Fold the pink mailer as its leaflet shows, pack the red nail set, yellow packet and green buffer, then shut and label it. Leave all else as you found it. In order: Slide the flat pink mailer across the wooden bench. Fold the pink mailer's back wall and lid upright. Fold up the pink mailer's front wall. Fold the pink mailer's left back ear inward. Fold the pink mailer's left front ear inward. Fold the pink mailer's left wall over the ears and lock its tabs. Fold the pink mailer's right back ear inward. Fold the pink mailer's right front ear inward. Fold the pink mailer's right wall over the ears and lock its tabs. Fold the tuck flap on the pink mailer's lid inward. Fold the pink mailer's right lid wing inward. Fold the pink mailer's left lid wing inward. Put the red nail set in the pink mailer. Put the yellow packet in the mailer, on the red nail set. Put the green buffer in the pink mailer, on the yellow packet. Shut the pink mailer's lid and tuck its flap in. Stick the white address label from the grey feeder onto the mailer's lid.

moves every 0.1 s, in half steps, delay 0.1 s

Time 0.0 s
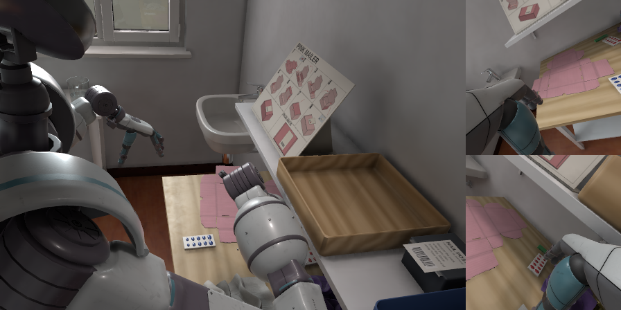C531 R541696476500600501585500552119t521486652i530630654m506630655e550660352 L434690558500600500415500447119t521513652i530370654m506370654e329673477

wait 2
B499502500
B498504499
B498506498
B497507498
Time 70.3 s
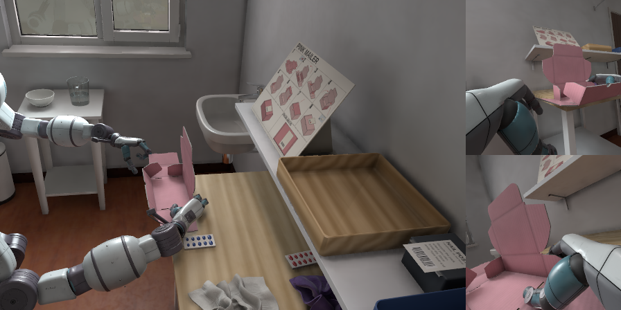C531 R475737548478553582580462546053t542527651i529603655m506598654e367744447 L422740625551568447417556492045t521487654i521397655m508446593e262730671

L514430465511494512500
L517434452517488520500
L519438446524484529500e597530480
L521446444525480526500i501499500e610522483
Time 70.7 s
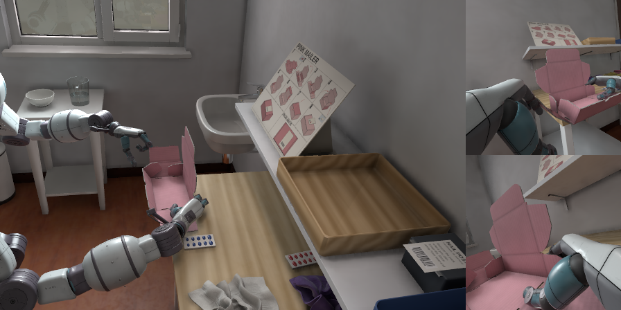C531 R475737549479553582580462546054t542527651i529603655m506598654e367744448 L424726616544580460411544491045t521487654i521397655m508446593e275738665

L522462446516478511500e583536458
L522482449503478488500e529562418
L519502456492478459500e461586374
L517514460487474450500e430590350
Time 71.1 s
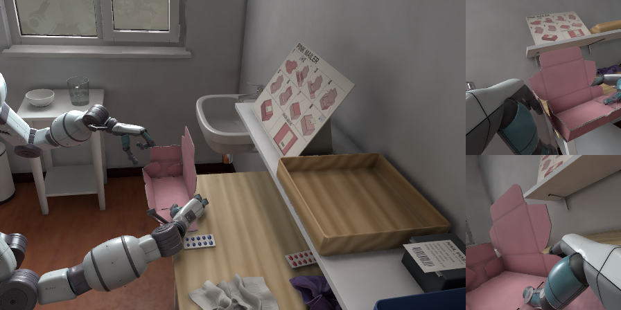C531 R475737549478553582580462546054t542527651i529603655m506598654e367744447 L429720607551581470414547480045t521487654i522397655m508446593e286745656

L514512459492464466500e458582334
L515506456497454482500e498568324
L527504462501458494500e532550349
R496534511 L545500476506472505500e565524414
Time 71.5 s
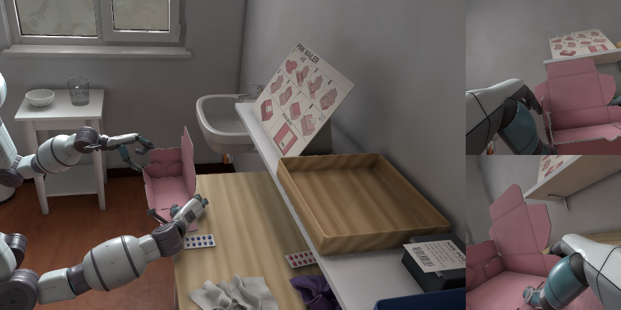C531 R475737549478553582580462546053t542527651i529603655m506598654e367744448 L433720598574566487437563455046t521487654i522397655m508446593e281764615

L552500489514496512500i500499499e576492515
L543504488522528513500e562460616
L529508486526544518500e554438662
L522510486526542525500e564426652
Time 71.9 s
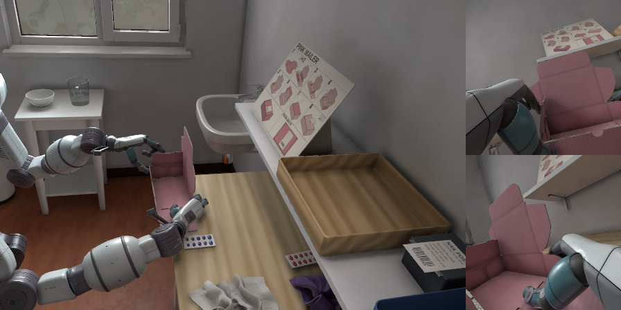C531 R475737549479553582580462546053t542527651i529603655m506598654e366744447 L441719595567574489427562472047t521488654i521396654m508446593e295758632

L521510482526538531500i500501501e576416635
L522516483523530540500t501498499e599412608
L524522489522516553500e624422562
L526526495522502563500i501504500m500500499
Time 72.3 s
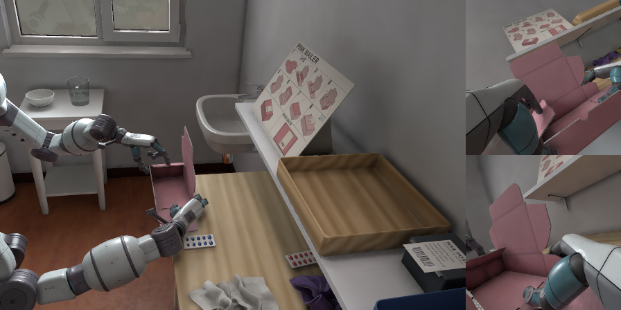C531 R475737549479553582581462545053t542527651i529603655m506598654e366745448 L443721592541591493409541497047t522488653i521396655m508446593e315741653

L527530500520490570500t500495500i501507500m500500496
L522528506515476566500
L515522516504456549500t499494500i500505500m500500496
L506518521500452530500t499496500i500503500m500500496
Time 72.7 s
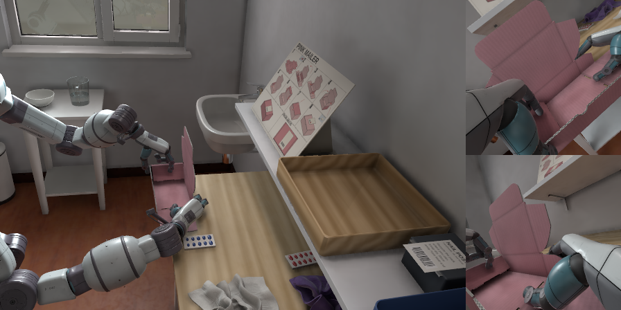C531 R475737549479553582581462545053t543527651i529603655m506598654e366745448 L445726594500600504402500480044t522487653i522400655m508445589e342733645

L499512516i499502500m500500496
R499532508 L494514515502504503500t501498501m500500498
L484516522503532498500i497501500m500500501e460494550
L480518530503556498500t500499500m500500502
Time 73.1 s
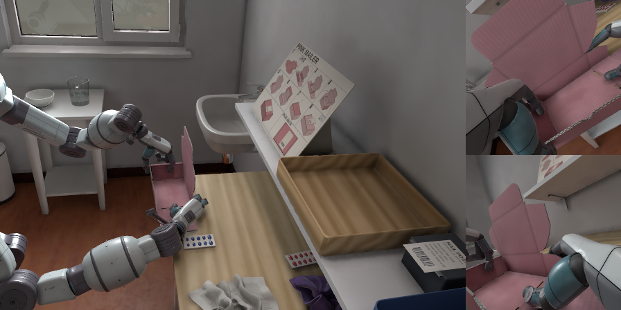C531 R475737549479553582581462545053t543527651i529603655m506598654e366745448 L443726595497600505402498481043t522485653i524397655m508445586e341732647

L485518536498576501500t500502500i498499500m500500507
L492518539495586506500i497501500
L498516537493588508500i497504500
L507514532493588508500
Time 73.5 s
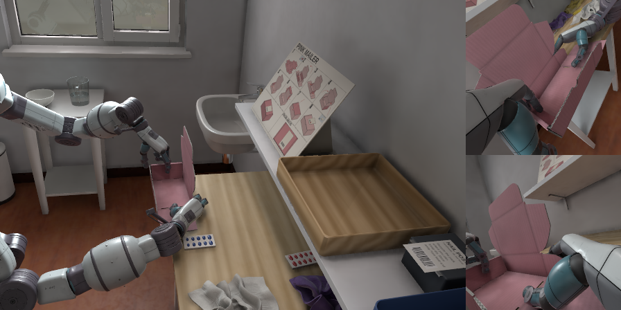C531 R475737549479553582580462545053t543527651i529603655m506598654e366745448 L441727602500600505409498542048t522487653i522391655m508446593e332726662

L517514530494590505500i498509500
L528514527494590505500i499510500e541466502
L532514526494590505500i500511500e559466486
L528514521495576504500i501511500
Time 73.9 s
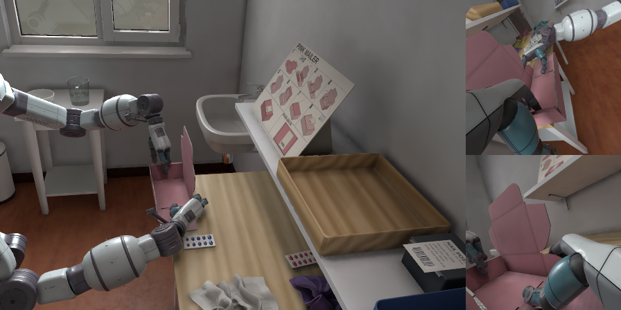C531 R475737549479553582580462545053t543527651i529603655m506598654e366744448 L445728606500600501455499589048t522487653i520392654m508445593e340718663

R499534506 L518512514497542502500i501511500
Li501512500
Li502513500
L502510506501500502500i502514500
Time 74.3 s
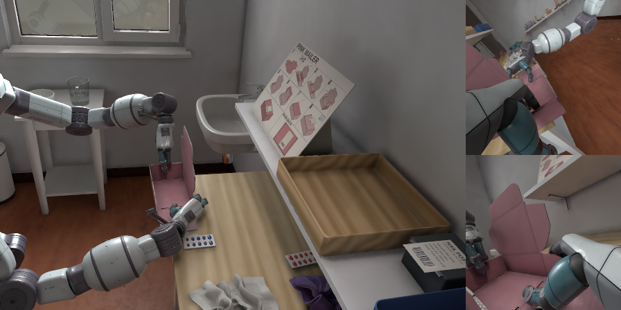C531 R475737549479553582580462545053t543528651i529603655m506598654e366745448 L447728607500600500472500596048t522487653i520392654m508445593e344715662

Lt502487500i508498500
Lt502478501
Lt503470497i508498501
Lt504467492i504508500
Lt505468490i503517501
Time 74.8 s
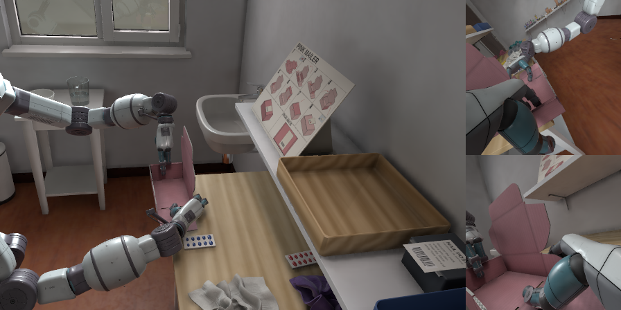C531 R475737549479553582580462545053t543527651i529603655m506598654e366744448 L446728608500600500472500596025t524462653i528387654m508445593e344715662

Lt505470487i502515501
Lt505475488
Lt504479489
hold
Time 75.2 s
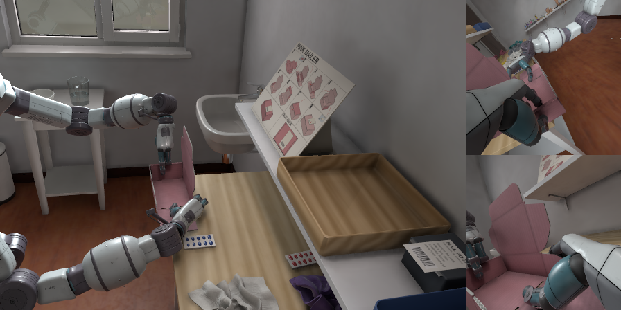C531 R475737549479553582580462545053t544528651i529603655m506598654e366745448 L447728607500600500472500596000t530427639i530391655m508445593e344715662

Lt502481488
Lt502480485
Lt502477480
Lt503478482
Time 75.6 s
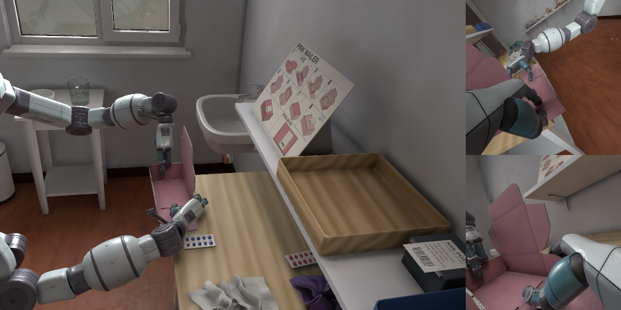C531 R475737549479553582580462546053t543527651i529603655m506598654e366744448 L446728608500600500472500596000t531421638i530387655m508445593e344715662

Lt506484489
Lt507489492
L505506494t491527512i492516500m500500498
L507508490t490519509i493530499m500501496
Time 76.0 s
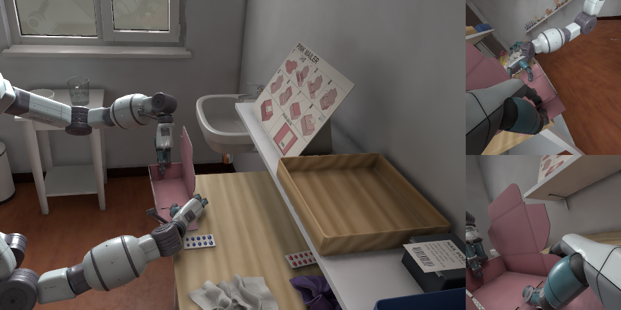C531 R475737549479553582580462546053t544527651i529603655m506598654e366744448 L446728608500600499472501596000t534420638i531386655m508445593e344715662

L509508488t492504501i496538496
L510506493i501534496m500500496
L508506497t500490495i501529495m500500496
L506506498t501488494m500500496
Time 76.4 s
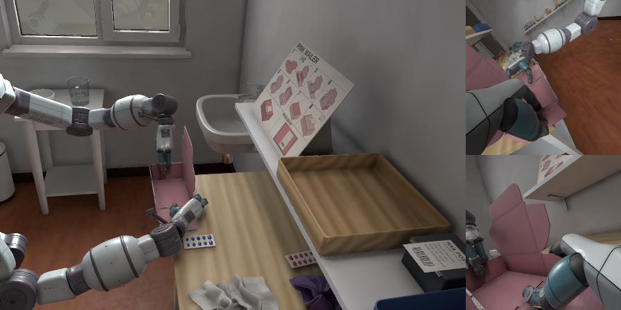C531 R475737549479553583581461545053t544528651i529603655m506599654e366745448 L447728605500600500473500596000t525437646i524403655m508446589e345716661

L506508498t501483492i502527493m500500496
Lt502480491i503527493m500500496
Lt502478491i503524493m500500496
Lt502478490m500500496
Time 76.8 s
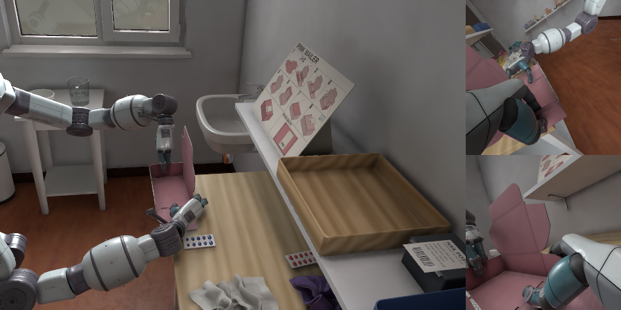C531 R475737549479553582581461545053t544528651i529603655m506598654e366745448 L447728605500600500473500596000t524435646i523412654m508446583e346715661

L508508497t502478489m500499497
Li504525493
hold
hold
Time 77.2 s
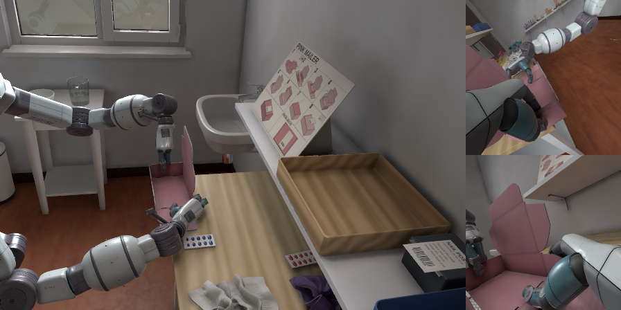C531 R475737549479553582581461545053t544528651i529603655m506598654e366745448 L447728605500600500473500596000t524434648i523411654m508445579e346715661

L506512508t501484492i502520495m500499499
L505518516t501487494i502516496
L505524514503500500500t500490496i502515497
L507530510507500502500t500493497i502516497
L506538508t499494498i501515498
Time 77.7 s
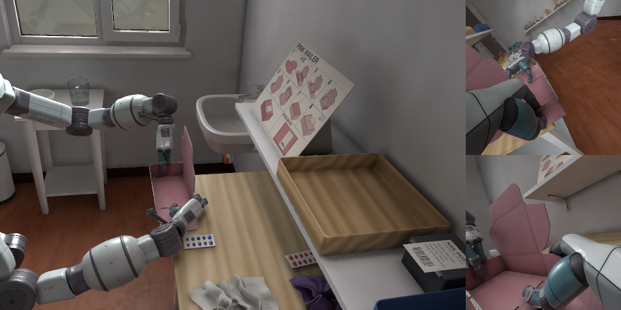C531 R475737549480553583581461545053t544528651i529603655m506599654e366745448 L447728606500600500474500596000t524432647i523408654m508444579e345715661

L506544508507498502500t499497499
R501534504 L504550509508498504500i501514498
R501536504 L504554509508500507500t499497498
Li501513498
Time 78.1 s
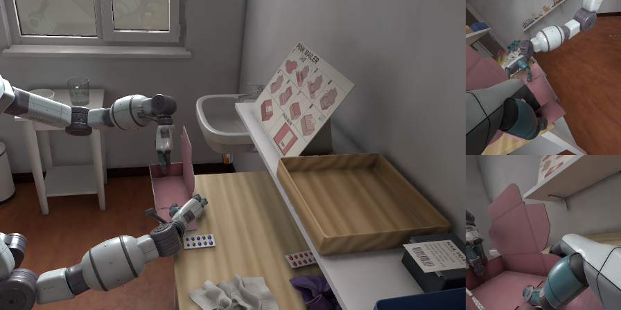C531 R475737549480553583581461545052t544529651i529603655m506599654e366745448 L447729606502600502473498596000t524433648i523408654m508444578e345715661

L504554512506498508500t500494498i501515497
hold
hold
L507538510503500508500t500497499i501507499m500500501
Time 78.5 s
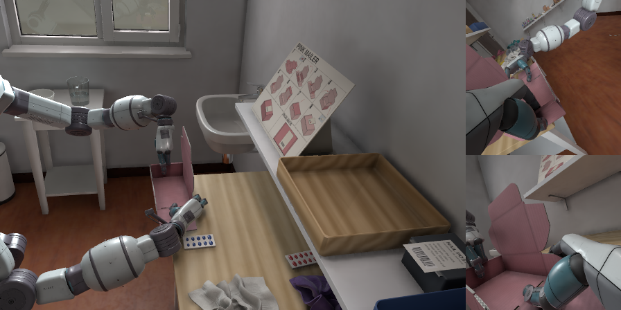C531 R475737549480553583581461545052t544529651i529604655m506599654e366745448 L447729606502600502473498596000t523434649i523409654m509444577e345716661

L509526506500500507500t500500499i500500501
R502536506 L511514504499500506500t500501499i500499500
L513502500
L513498500500500503500t500501500i500499500
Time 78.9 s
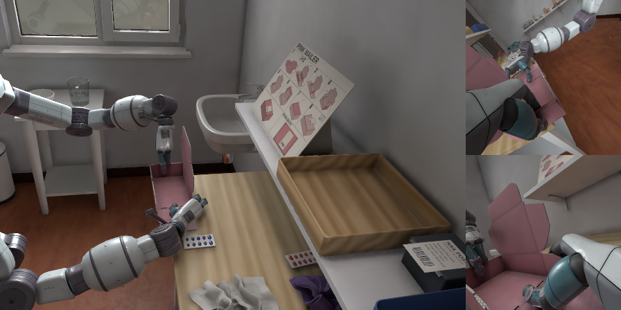C531 R475737549480553583580461545052t544529651i529603655m506599654e366745448 L447729606501600501474500597000t523435649i523408655m508444578e345716661

L509492498t500501500i500499500m500500499
R500534507 L508470497t500506500i500495500m500501500
L508446494500500500500t499521503i500492500m500501506
L514442482506504491500t498530503i499493500m500503509
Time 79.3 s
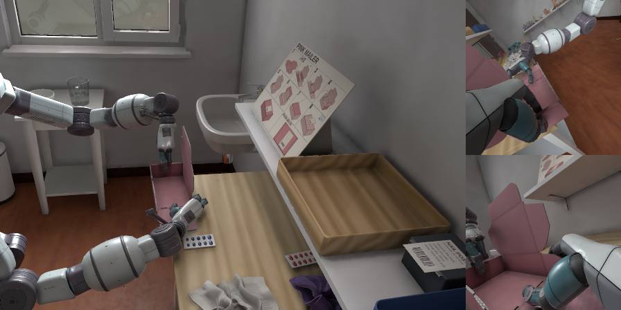C531 R475737549479553582580461545052t544528651i529602655m506598654e366745448 L448725605500600500474500597000t523438649i523406654m508444577e348714660

R499534506 L523454468510508477500t498526503i499497500m500502509
L533476450517514462500t499517501i499500500m500500508
L541496442523518450500t500508501i500502500m500499506
L542510439523520448500i500502500m500499505
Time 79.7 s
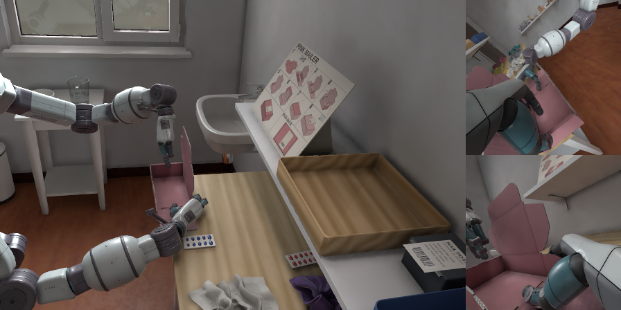C531 R475737549479553582580461545052t544528651i529602655m506598654e366745448 L454715597521597510481494598026t521469652i522400654m509446589e352711658

L538518444521518452500i500503500
L528542464515512466500i500503500
L515566484507506482500i500503500
L508582497i500503500
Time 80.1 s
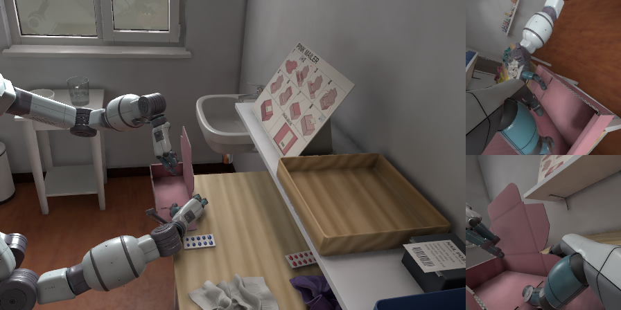C531 R475737549479553582580461545052t544528651i529602655m506598654e366745448 L462719588550585519488484598027t521472653i522403654m508446593e350716656

L504582499i500503500
L503570500i500503500
L503554500i500503500
L502534503
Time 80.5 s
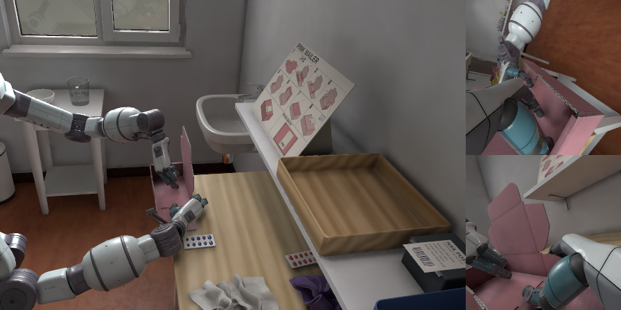C531 R475737549479553582580461545052t544528651i529602655m506598654e366745448 L462733587552584518489485598025t521472653i522407654m509446593e345722655

L504534505i500502501
Li500501501
R501536504
hold
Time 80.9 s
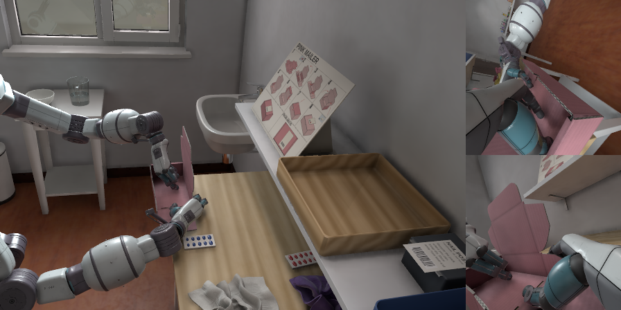C531 R475737549480553582580461545052t544528651i529603655m506599654e366745448 L462733587553583517489488599024t521472653i522409654m509446593e344722655

L505532506
hold
hold
R504512522495498494500
R508488534497496492500
